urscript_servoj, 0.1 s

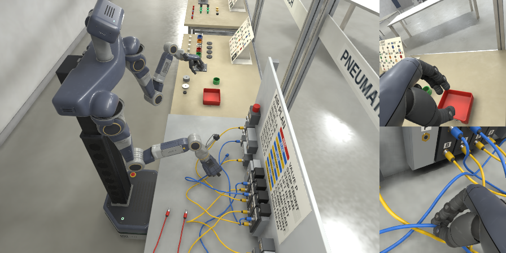R joints -21 14 9 90 -22 -74 75, 537 -149 904, 23 32 -92, 57 -81 -14, 0, tips 15 39 124, 25 47 125, 7 51 126, -10 40 61, -21 40 55. L joints 43 22 8 120 20 -94 -1, 412 453 1102, 32 -8 -94, -78 -60 -21, 27, tips 15 -26 124, 23 -68 125, 6 -68 126, -10 -41 66, -22 -39 60. Torso joints 691. Base. Camera 405 -842 1981, -2 68 -74, 100 5 2
servoj([-0.3651, 0.2424, 0.1635, 1.5650, -0.3886, -1.2900, 1.3124]) # right
rq_move(255) # right
set_thumb([0.015, 0.039, 0.124]) # right
set_index([0.025, 0.047, 0.125]) # right
set_middle([0.007, 0.051, 0.126]) # right
set_ring([-0.010, 0.040, 0.061]) # right
set_little([-0.021, 0.040, 0.055]) # right
servoj([0.7567, 0.3772, 0.1456, 2.0878, 0.3526, -1.6455, -0.0157]) # left
rq_move(183) # left
set_thumb([0.015, -0.026, 0.124]) # left
set_index([0.023, -0.068, 0.125]) # left
set_middle([0.006, -0.068, 0.126]) # left
set_ring([-0.010, -0.041, 0.066]) # left
set_little([-0.022, -0.039, 0.060]) # left
set_torso([0.691])
set_base([0.000, 0.000, 0.0000])

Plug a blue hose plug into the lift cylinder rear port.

servoj([-0.3600, 0.2196, 0.1675, 1.6493, -0.3749, -1.3444, 1.2811]) # right
set_thumb([0.018, 0.066, 0.112]) # right
set_index([0.020, 0.037, 0.120]) # right
set_middle([0.005, 0.036, 0.118]) # right
set_ring([-0.010, 0.040, 0.059]) # right
set_little([-0.021, 0.040, 0.053]) # right
set_base([0.000, 0.000, 0.0001])
